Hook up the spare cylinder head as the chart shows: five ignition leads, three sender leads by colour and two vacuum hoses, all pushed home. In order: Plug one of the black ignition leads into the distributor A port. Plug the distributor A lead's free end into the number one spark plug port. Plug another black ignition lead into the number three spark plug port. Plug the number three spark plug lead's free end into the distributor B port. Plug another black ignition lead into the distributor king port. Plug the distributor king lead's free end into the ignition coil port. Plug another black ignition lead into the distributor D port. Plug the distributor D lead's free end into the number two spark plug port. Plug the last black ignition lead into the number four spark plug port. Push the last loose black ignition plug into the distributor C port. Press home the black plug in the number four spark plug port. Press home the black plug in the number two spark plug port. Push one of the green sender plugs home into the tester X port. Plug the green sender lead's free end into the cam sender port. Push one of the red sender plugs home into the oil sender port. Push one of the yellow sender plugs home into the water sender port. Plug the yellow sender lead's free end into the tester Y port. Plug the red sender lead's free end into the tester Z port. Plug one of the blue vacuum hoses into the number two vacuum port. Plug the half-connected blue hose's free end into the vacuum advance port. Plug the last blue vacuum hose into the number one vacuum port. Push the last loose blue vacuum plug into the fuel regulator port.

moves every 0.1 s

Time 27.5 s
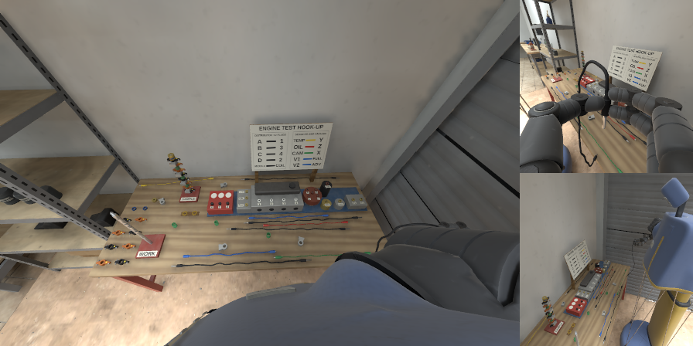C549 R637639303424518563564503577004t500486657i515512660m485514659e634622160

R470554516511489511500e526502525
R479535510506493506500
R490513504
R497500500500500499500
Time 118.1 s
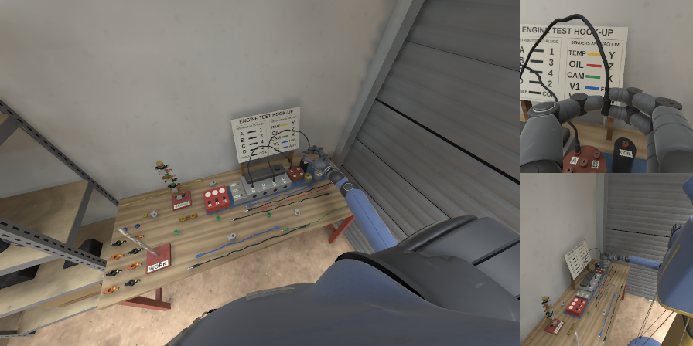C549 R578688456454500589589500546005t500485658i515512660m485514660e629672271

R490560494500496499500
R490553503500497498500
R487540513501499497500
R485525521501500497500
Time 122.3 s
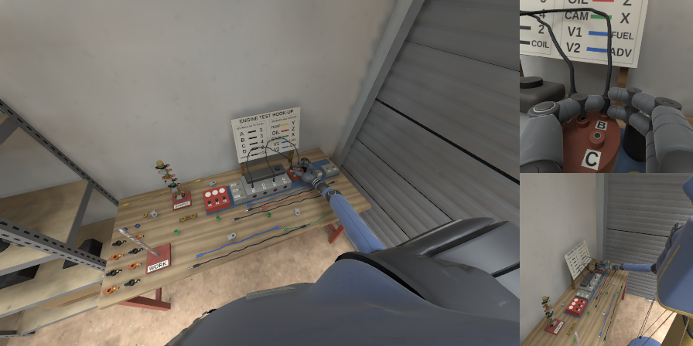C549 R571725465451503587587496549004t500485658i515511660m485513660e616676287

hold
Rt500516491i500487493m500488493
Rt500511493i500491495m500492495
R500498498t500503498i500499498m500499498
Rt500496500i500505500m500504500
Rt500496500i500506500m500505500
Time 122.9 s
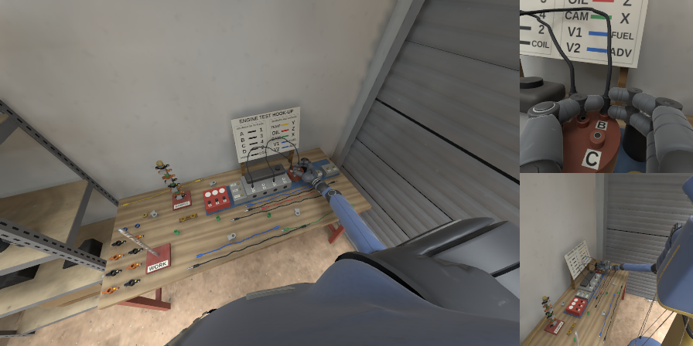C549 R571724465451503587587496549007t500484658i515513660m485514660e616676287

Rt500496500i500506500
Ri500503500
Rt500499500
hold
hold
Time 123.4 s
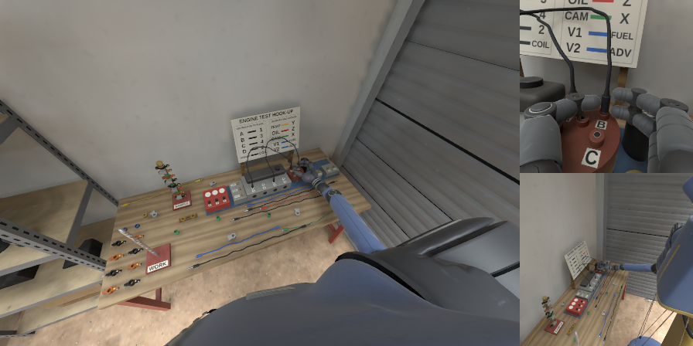C549 R571725465451503587587496549015t500480658i515518660m485518660e616676286

R499497499501499500500t500501500
R498493501502494500500
R497491503503490500500
R499493503502493500500m500499500
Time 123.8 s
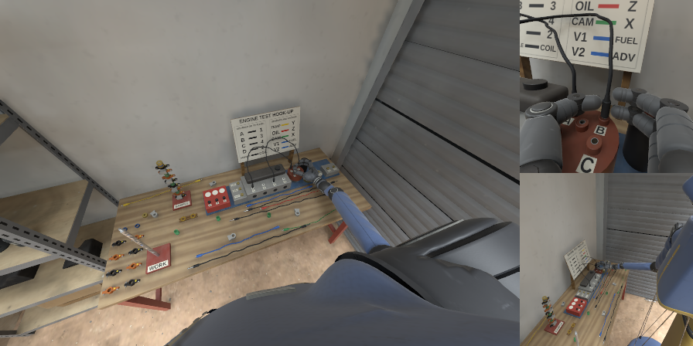C549 R570722466444501583583495556014t500481658i515518660m485518660e618673291

R499496500501497500500
hold
hold
hold
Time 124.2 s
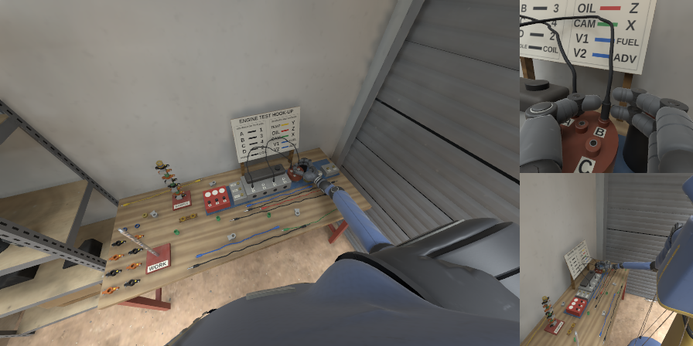C549 R570722466443500582582495557014t500481658i515518660m485517660e619672292

hold
hold
R500498499
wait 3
R500498499t500505500i500495500m500495500
hold
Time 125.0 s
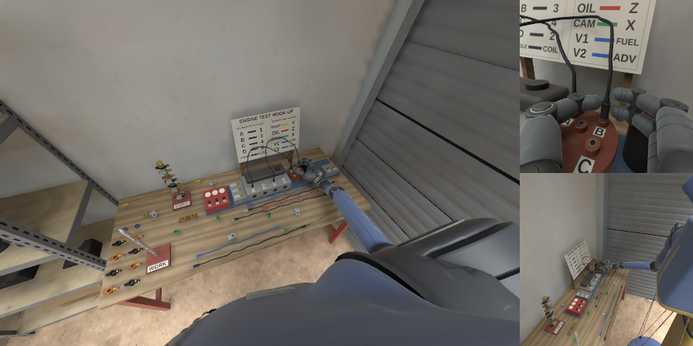C549 R570722466443500582582495557012t500482658i515517660m485517660e619672292

Rt500501500i500495500m500495500
Rt500498500i500495500m500500499
Ri500495500
Ri500495500
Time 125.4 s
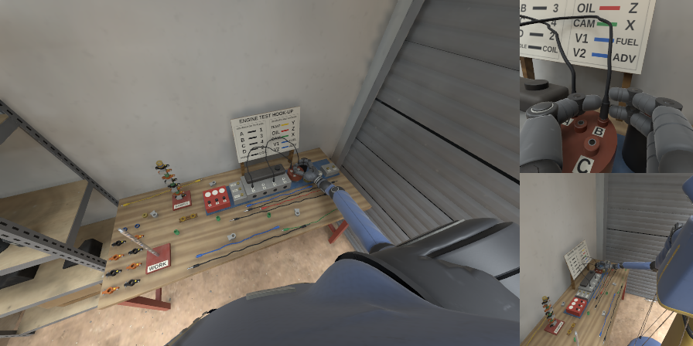C549 R570722466443500582582495557009t500481659i515512661m485515660e619672292

Ri500494500
Ri500494499
Rt500504498i500497498m500499500
Rt500511495i500493495m500493497
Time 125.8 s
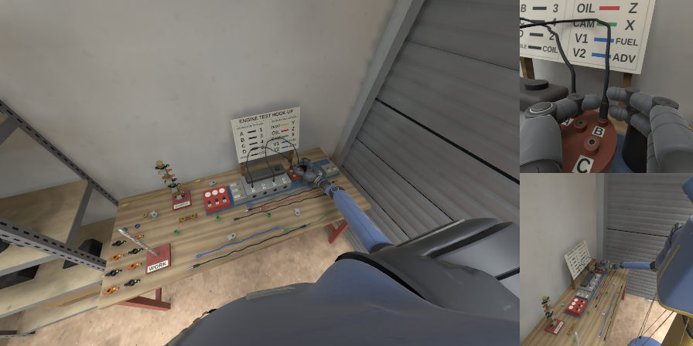C549 R570722466443500582582495557009t500481659i515509661m485515660e619672292

Rt500516491i500488492m500489495
Rt500517490i500486492m500488494
Ri500486492
Rt500516491
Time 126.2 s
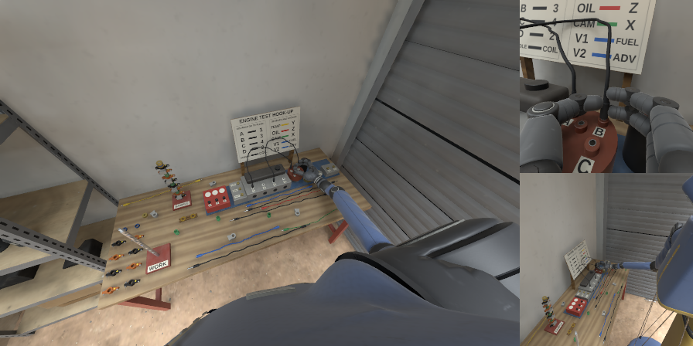C549 R570722466443500582582495557004t500484658i515509660m485513659e619672292

hold
Ri500486492m500488494
R500499499
hold
R499500499
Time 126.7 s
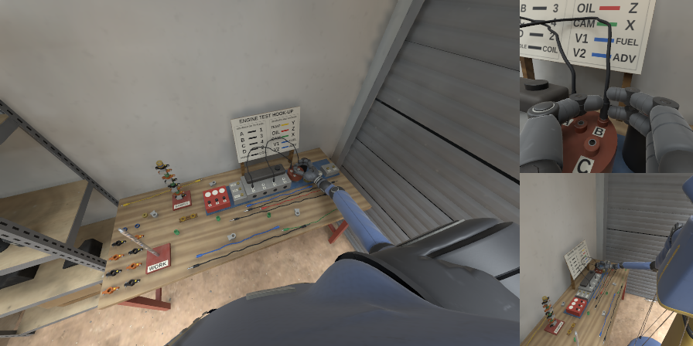C549 R570722466443500582582495557004t500484658i515509660m485513659e619672293

R499501499
R499503498
R500505498
R500507499
R500508499
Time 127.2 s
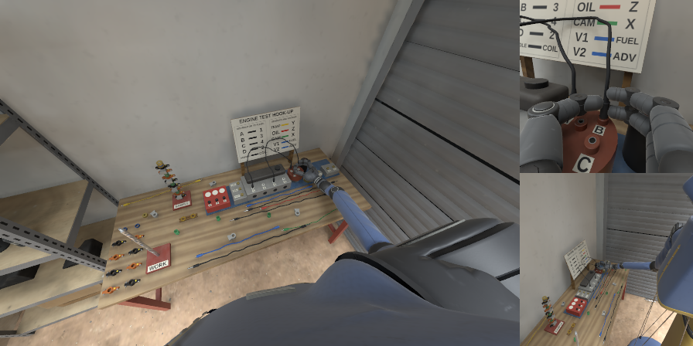C549 R570723466443500582582495557004t500484658i515510661m485513659e619672294

R500507499
hold
hold
R499504498
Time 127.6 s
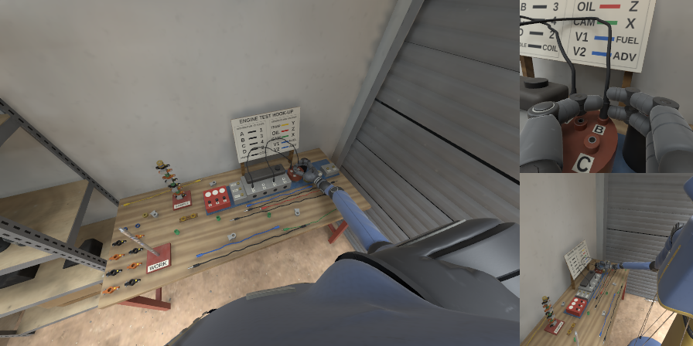C549 R570724467443500582582495557004t500484658i515510661m485512659e619672295

R499503498
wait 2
Rt500514492i500487493m500490495
Rt500506496i500497496m500497498
Rt500496499i500508499m500506500
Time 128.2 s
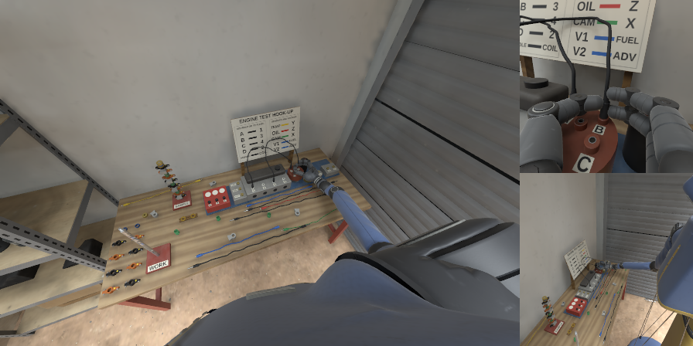C549 R570723466443500582582495557005t500484658i515510661m485513659e619672294

Rt500493500i500512499m500509500
R500502499t500492501i500511500m500509501
hold
Rt500498500i500502500m500507502
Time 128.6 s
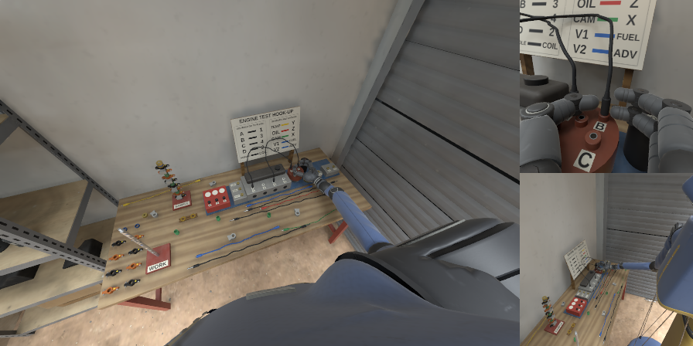C549 R570725466443501582582495557019t500477658i515521660m485517658e618672293

R500497499
Rt500501500m500507503
hold
R501497500m500506502
Rm500506502
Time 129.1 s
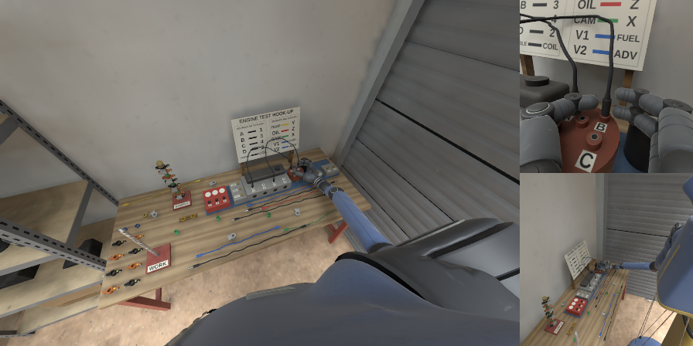C549 R570724466443501582582495557022t500477659i515522660m485520660e618672293

Rm500506502
R500498499m500506502
R500497499
hold
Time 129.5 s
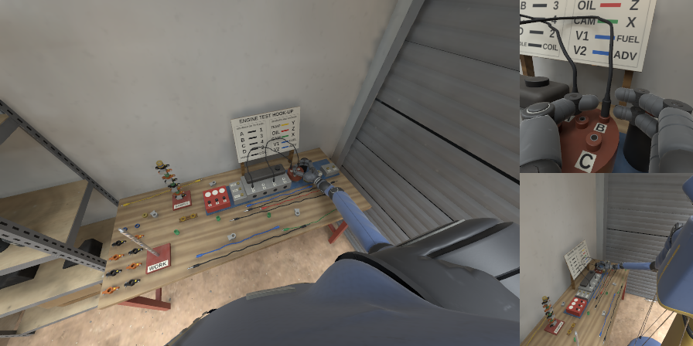C549 R570724465443501582582495557023t500477659i515522660m485522660e619672292

hold
R500497499
hold
Rm500502501
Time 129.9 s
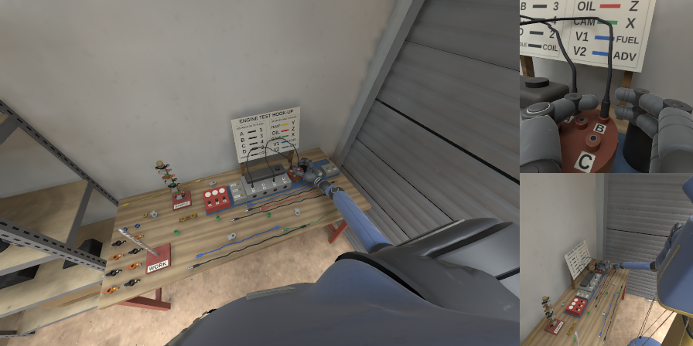C549 R570723465443501582582495557024t500477659i515522660m485524661e619672292

R503496495
R508494488m500500501
R514488478m500498499e519496481
R519478470499499500500m500497499
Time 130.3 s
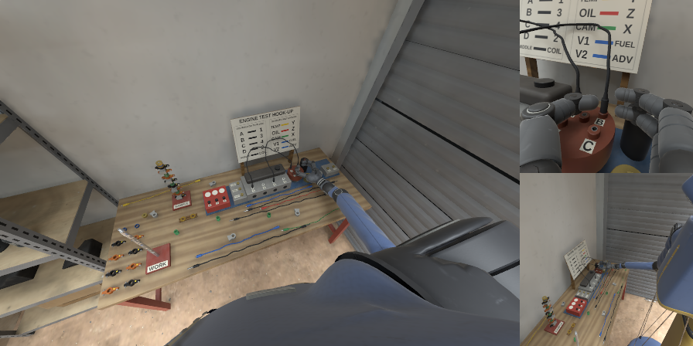C549 R575720459443501582582495557023t500477659i515522660m485524661e623672287

R520475467493500497500
R514481470483500493500m500498499
R505488465477501489500
R495494451476501486500
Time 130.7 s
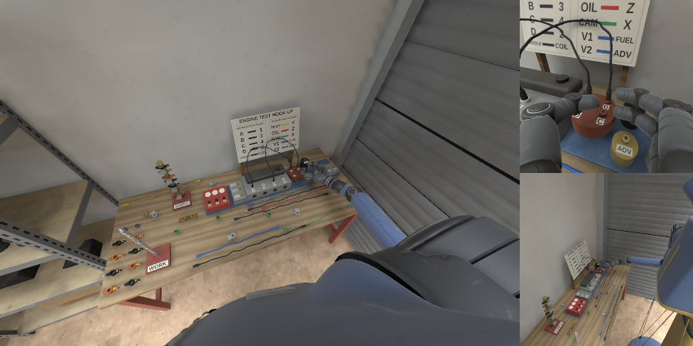C549 R579715448445523580582499557022t500477659i515522660m485522660e639665273

R480500443478502486500e533477472
R462504446481503488500e517488481
R449507455483507490500
R442510460483511491500
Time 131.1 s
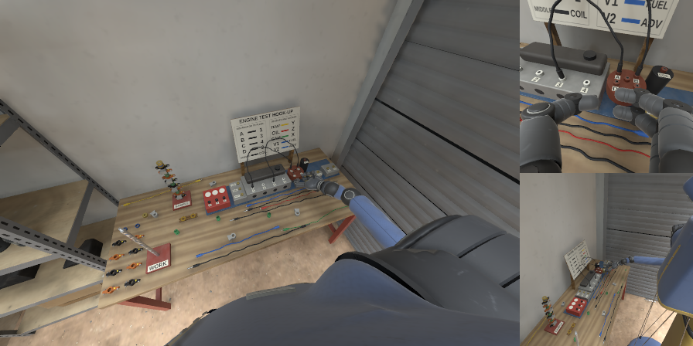C549 R564718424459557571587500550022t500477659i515522660m485522660e645660263

R439510464483516492500e465527499
R438510468484520493500e452534503
R438510470484522495500e441538505
R436510470484525496500e435536512
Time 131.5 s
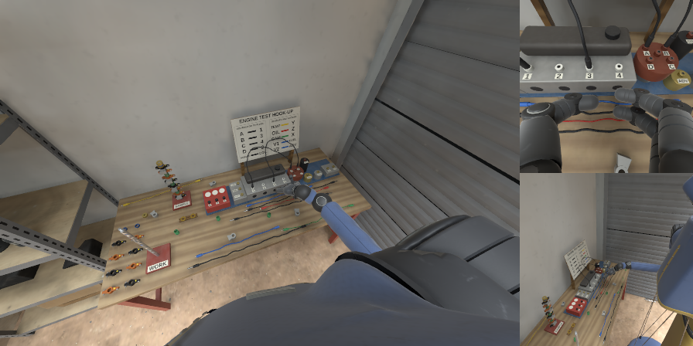C549 R541723410484575564597501522022t500477659i515522660m485522660e627674262

R436509471483527497500e443526527
R434510470483528499500e454516546
R436510472484528500500e459509556
R438510473484529502500e450510551
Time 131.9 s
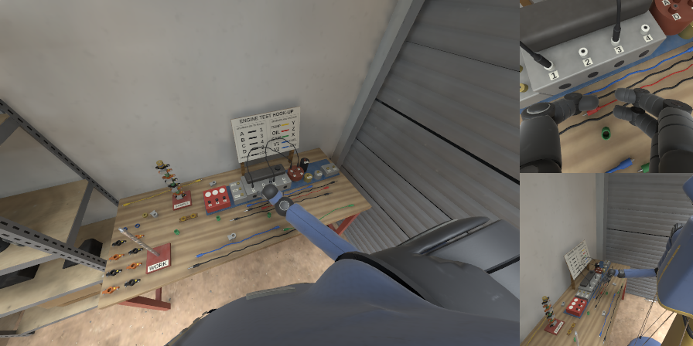C549 R516728398507588546598502482022t500477659i515522660m485522660e609681278

R439508474484530504500
R441507475486530505500
R441507475486529506500e432513518
R443507476487529507500e435510512
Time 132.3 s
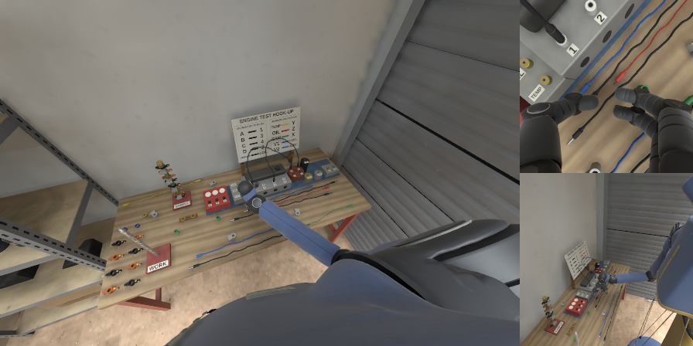C549 R493731387515596523582501442022t500477659i515522660m485522660e586685291

R445507476488530509500e439508508
R447507476490530509500e446505505
R451507478492530509500e452503502
R456507479493530510500e458502500
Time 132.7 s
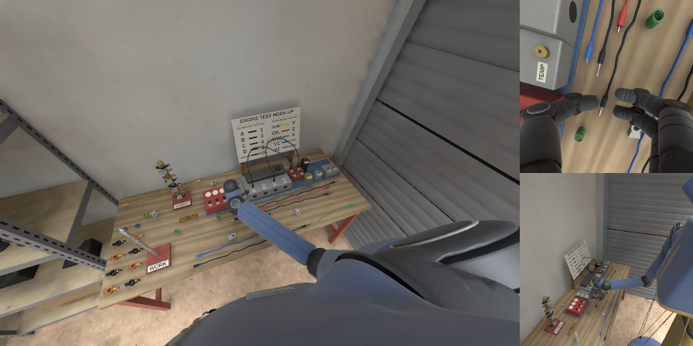C549 R472735377507600504549500413022t500477659i515522660m485522660e564688293

R465508483495525509500
R479510490498516505500
R491510495499508502500e488501496
Re495499501
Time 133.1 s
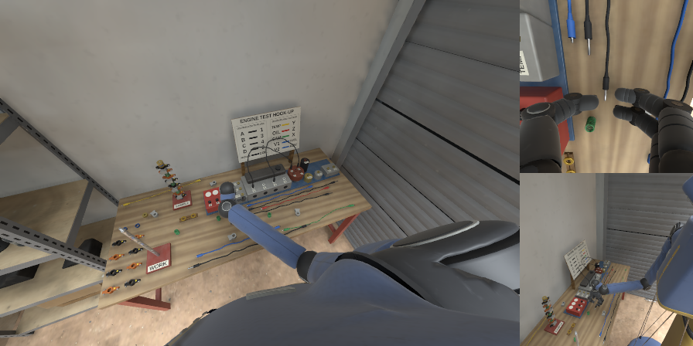C549 R464739373500600500529500404022t500477659i515522660m485522660e554688291

hold
R500499499
hold
hold
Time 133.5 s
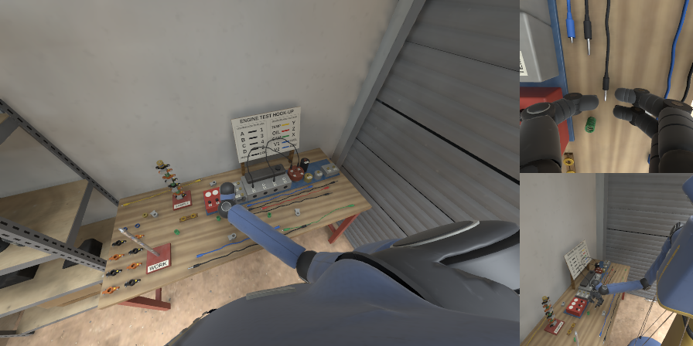C549 R464740373500600500529500404022t500477659i515522660m485522660e554688291

R503508501
R508518502500499500500
R510526502500498500500e490503487
R509528502e487503486
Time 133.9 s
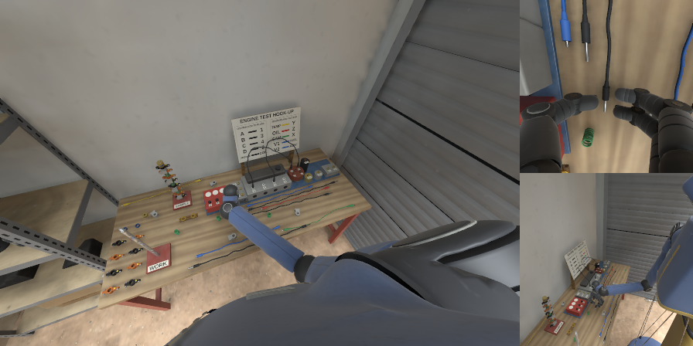C549 R467748374500600499531499405022t500477659i515522660m485522660e551689287

R506525502501499499500e486503484
R502519500e488502486
R500511499e491501492
R500507498
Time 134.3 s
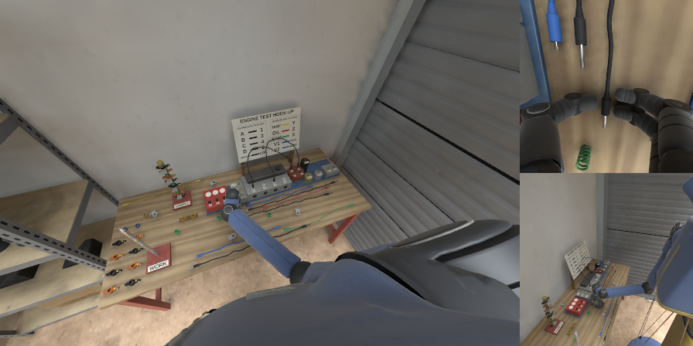C549 R469755375500600499532499405022t500477658i515522660m485522660e547690281

R500502499
hold
Ri500500501
Rm500500501
Rt500503501i500497501m500497501
R499501499t500504501i500496501m500496501
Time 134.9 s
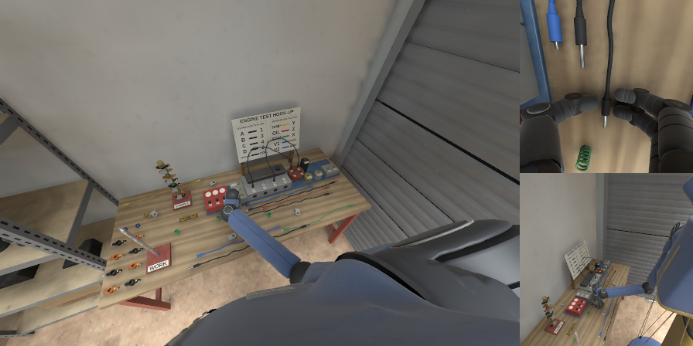C549 R469756375500600500532500405020t500478658i515520660m485521660e546690281

R498500498i500495500m500495500
R498500498t500504500i500495500m500495500
Rt500503500i500495500m500495500
Rt500503500i500495500m500495500
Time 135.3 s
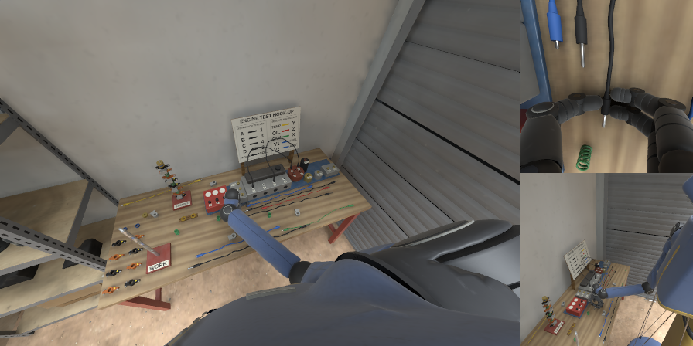C549 R468755375500600500532500405010t500483658i515515660m485515660e546690281

Rt500503500i500495500m500495500
Rt500498500i500495500m500501500
Rt500502499i500498499m500498499
Rt500509495i500493496m500492496
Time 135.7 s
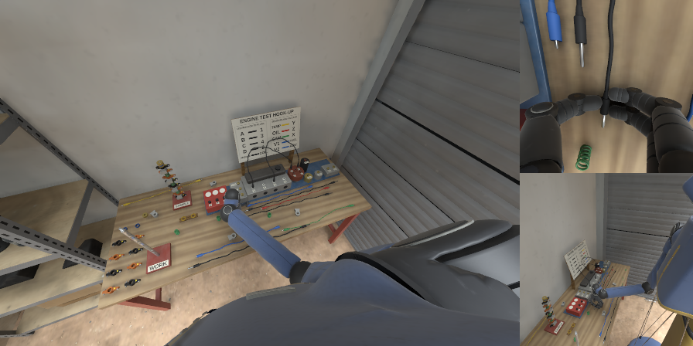C549 R468755375500600500532500405008t500482658i515512660m485514660e546690282

R499499499t500515492i500489494m500488494
R500493499t500516491i500488493m500487493
R501483500500499500500
R501462500500495500500m500487494
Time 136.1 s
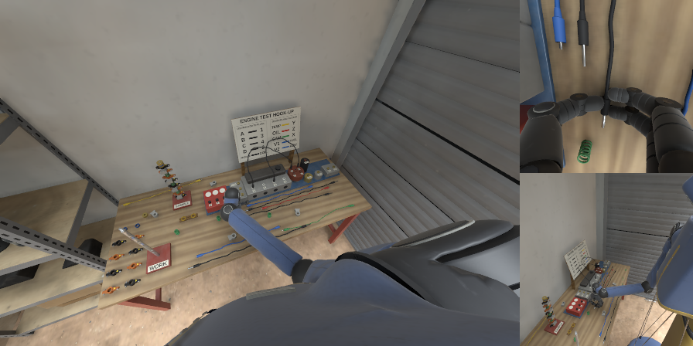C549 R469751375501600500533500406004t500485657i515511659m485513659e549690283

R500443500501489499500
R500433501502482497500
R503435502503477493500
R510441506506475489500
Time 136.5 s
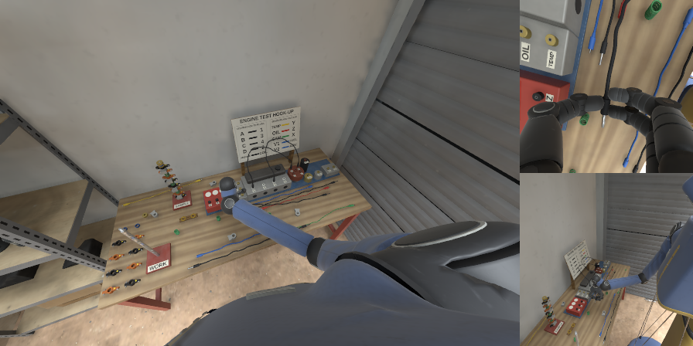C549 R469728375505600505553501415004t500485658i515511659m485513660e565684302

R520449513509475486500
R532461520512476486500
R541471526514476487500
R546483529516477488500
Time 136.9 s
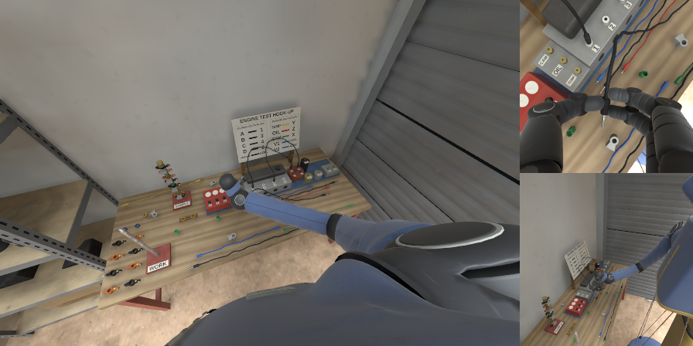C549 R484711385520593531582501443004t500485658i515511659m485513660e585671323

R548491530517478489500
R545496528516480491500e564470509
R542496526515482493500e562467506
R538496524515483495500e558459512
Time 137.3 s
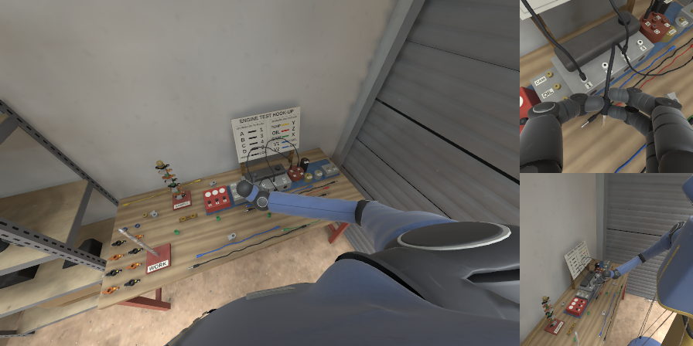C549 R502709398519580557595500468004t500485657i515511659m485513660e611656330

R533496522514486497500e551453519
R529497518512488498500e540453520
R527497517510488498500e532454519
R528497518511488498500e528454517
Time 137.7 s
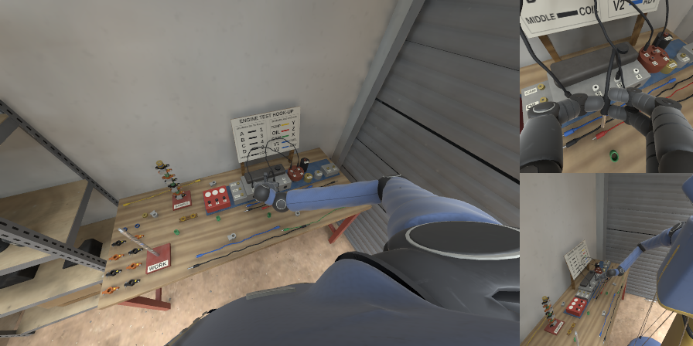C549 R515708407510568573599500486004t500485657i515511659m485513660e628633343

R532497519512487499500e529462507
R537497521514486500500e534478489
R543498523516485500500e542482477
R550497529519483501500e546474475
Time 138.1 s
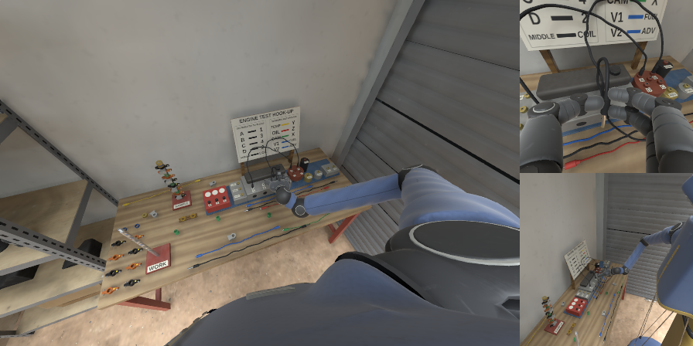C549 R529707416497554584600500504004t500485657i515511659m485513660e641620342

R555497534521481503500e545468476
R555498535520480504500e538471478
R554498535520480505500e529477482
R554497535519480507500e519486487
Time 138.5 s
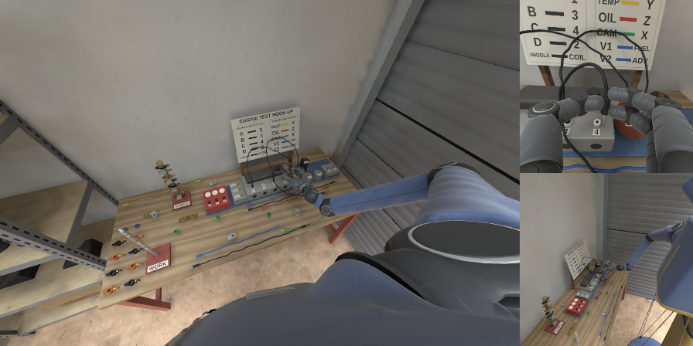C549 R553706434467525591594500534004t500485657i515511659m485513660e655608334

R552498535518480508500e507498493
R546500538517482507500e494511500
R531505537514485505500e483528501
R510512533509491502500e477535503
